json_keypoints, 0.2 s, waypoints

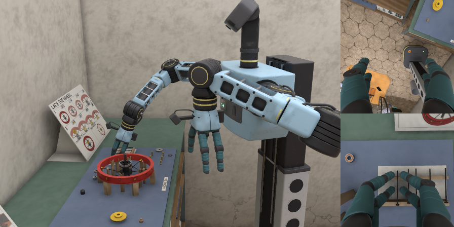R 507 -325 40, 35 -12 -93, -32 -95 0, 10, tips 19 -13 131, 19 13 131, -19 13 131, -19 -12 131. L 331 340 293, 0 0 -100, 0 -100 0, 112, tips 19 66 131, 19 -66 131, -19 -66 131, -19 66 131. Base. Camera 616 1159 683, -22 -93 -30, -97 24 -2
{"right": {"points": [464.6, -310.5, 151.8, 511.4, -310.7, 40.3, 501.8, -338.7, 40.3], "thumb": [18.6, -12.9, 131.2], "index": [18.6, 12.9, 131.3], "middle": [-18.6, 12.7, 130.7], "ring": [-18.6, -12.5, 131.4]}, "left": {"points": [331.7, 339.9, 413.4, 331.4, 274.2, 293.3, 331.5, 405.9, 293.5], "thumb": [18.6, 66.1, 131.0], "index": [18.6, -66.1, 131.0], "middle": [-18.6, -66.1, 131.0], "ring": [-18.6, 66.1, 131.0]}, "base": [0.0, 0.0, 0.000]}

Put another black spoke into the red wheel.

{"right": {"points": [463.6, -309.8, 150.1, 511.5, -310.7, 39.1, 501.9, -338.6, 39.1], "thumb": [18.6, -12.6, 131.6], "index": [18.6, 13.1, 130.6], "middle": [-18.6, 13.1, 130.8], "ring": [-18.6, -13.1, 130.7]}, "left": {"points": [331.4, 339.9, 413.5, 331.3, 274.2, 293.4, 331.3, 405.9, 293.6]}}
